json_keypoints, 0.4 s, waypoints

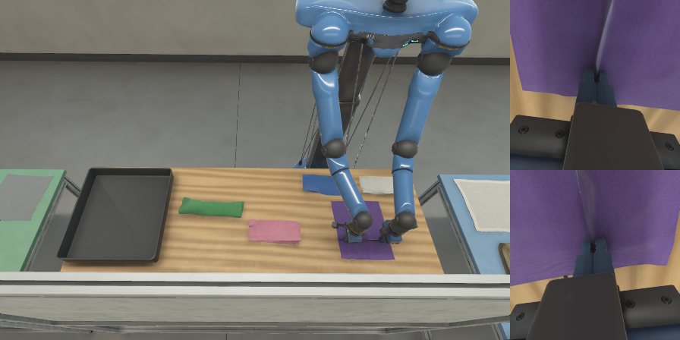R 599 -43 13, 1 0 -100, 100 0 1, 5. L 598 127 13, 0 0 -100, -100 0 0, 4. Base. Camera 1029 -481 1278, -54 0 -84, -1 100 1
{"right": {"points": [598.0, -43.2, 133.3, 586.4, -43.2, 13.3, 611.0, -43.1, 13.4]}, "left": {"points": [597.7, 126.8, 133.5, 585.6, 126.9, 13.5, 610.0, 127.0, 13.5]}, "base": [0.0, 0.0, 0.000]}

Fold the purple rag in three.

{"right": {"points": [591.1, -43.6, 129.0, 577.7, -43.7, 9.0, 604.4, -43.6, 9.0]}, "left": {"points": [591.3, 126.8, 130.1, 581.5, 126.9, 10.1, 601.5, 127.0, 10.1]}, "base": [0.0, -0.1, 0.000]}
